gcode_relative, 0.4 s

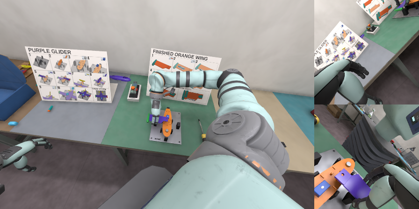R 333 -274 877, -1 1 -100, -68 73 2, 39, tips 13 10 105, 18 63 105, 3 62 105. L 430 168 932, 0 1 -100, -70 71 1, 58, tips 12 -4 104, 18 -75 106, 3 -75 106. Base. Head -40 46. Camera 110 -52 1381, 45 -44 -77, -64 -77 7

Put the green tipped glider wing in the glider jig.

T1 G91 G1 X-0.1 Y0.2 Z-14.5 A-0.3 B0.0 C0.0 S24.4
T2 G91 G1 X0.0 Y0.0 Z0.0 A0.0 B0.0 C0.0 S58.3
